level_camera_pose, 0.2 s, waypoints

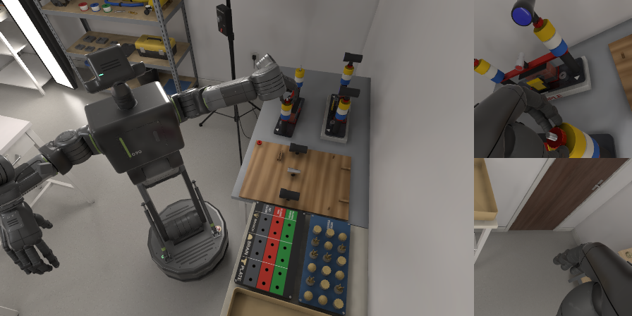R -506 676 264, 0 100 -1, 46 -1 -89, 96, tips 15 -12 123, 21 106 124, 4 106 125, -13 107 122, -28 104 102. L 197 898 1033, 0 100 0, -100 0 -10, 25, tips 16 -28 124, 24 -70 126, 6 -67 125, -10 -42 57, -22 -42 51. Base. Camera 1126, -4 79 61, 100 5 0
R374669316500600499546499411096t500500500i500500500m500500500r500500500l500500500 L549724508500600500400500490025t500500500i500500500m500500500r500500500l500500500 B500500500

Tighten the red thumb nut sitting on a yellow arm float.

R374669316500600499546500411096 L549725508500600500416500445025t502499500i500501500l501501501
